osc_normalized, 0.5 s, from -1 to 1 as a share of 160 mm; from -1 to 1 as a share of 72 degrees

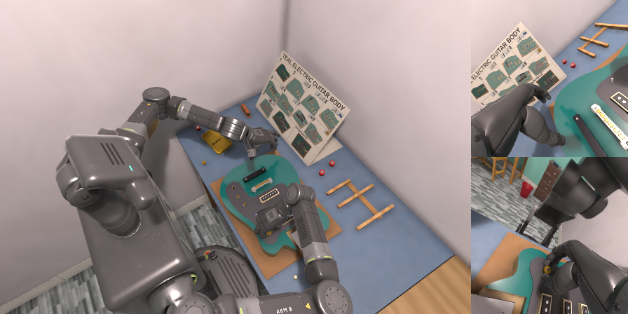R 320 -55 889, 0 1 -100, -98 20 0, 14, tips 15 33 123, 23 63 125, 6 62 124, -10 42 58, -22 41 52. L 464 201 957, 0 0 -100, -100 9 0, 79, tips 16 2 125, 21 -92 126, 4 -92 126, -16 -136 106, -28 -60 108. Base. Camera 126 -319 1890, 21 50 -84, 86 -51 -9

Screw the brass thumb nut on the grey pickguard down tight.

[-0.007, 0.000, 0.004, 0.004, -0.002, 0.398, 0.53, 0.003, -0.033, 0.005, 0.000, 0.011, 0.000, 0.000, 0.014, 0.001, 0.004, -0.007, 0.024, 0.001, -0.004, 0.022, 0.000, 0.003, 0.000, 0.000, 0.000, 0.000, -0.64, 0.000, 0.000, 0.000, 0.000, 0.000, 0.000, 0.000, 0.000, 0.000, 0.000, 0.000, 0.000, 0.000, 0.000, 0.000, 0.000, 0.000, 0.000]
